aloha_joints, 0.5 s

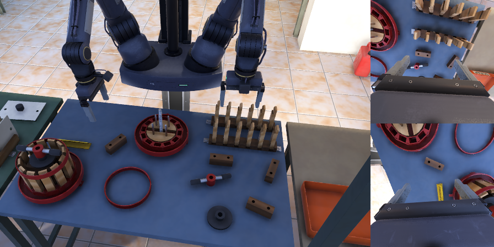R joints -24 26 -36 107 3 48 88, 437 -233 198, 2 13 -99, 99 -15 0, 110. L joints -7 19 -11 101 -19 60 6, 441 270 247, 0 0 -100, 0 100 0, 110. Torso joints 570. Base. Camera 1242 119 931, -71 -3 -70, -5 100 0
[-0.127, 0.334, -0.201, 1.763, -0.330, 1.052, 0.104, 1.00, -0.427, 0.461, -0.621, 1.864, 0.060, 0.842, 1.543, 1.00, 0.570, 0.000, 0.000, 0.000]

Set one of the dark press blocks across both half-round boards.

[-0.127, 0.334, -0.200, 1.763, -0.330, 1.052, 0.103, 1.00, -0.355, 0.724, -0.560, 1.929, 0.336, 0.478, 1.814, 1.00, 0.570, 0.000, 0.000, 0.000]
